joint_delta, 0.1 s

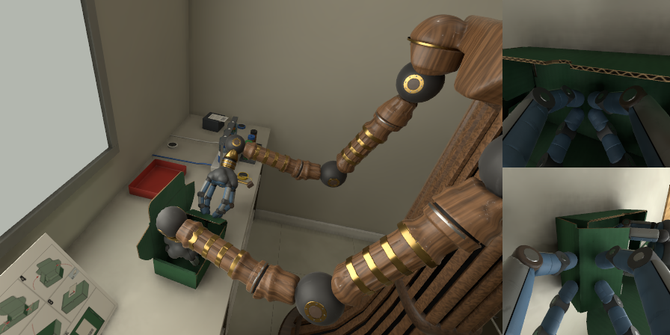R joints 35 15 -35 92 55 -91 -27, 667 -105 93, 13 72 -68, 78 34 52, 42, tips 0 -30 179, 30 0 179, 0 31 179, -31 0 179. L joints 17 30 -41 73 45 -90 -34, 699 28 25, -7 -43 -90, -56 76 -32, 15, tips 0 17 177, 18 0 179, 0 -18 179, -18 0 178. Torso joints 529. Base. Camera 501 673 846, 4 -83 -56, -98 -13 12

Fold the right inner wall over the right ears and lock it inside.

R471518477516438492558500t500500500i500500500m500500500r500500500 L495497499477502513492518t500518508i501500500m500500500r463511510 T499 B500500500
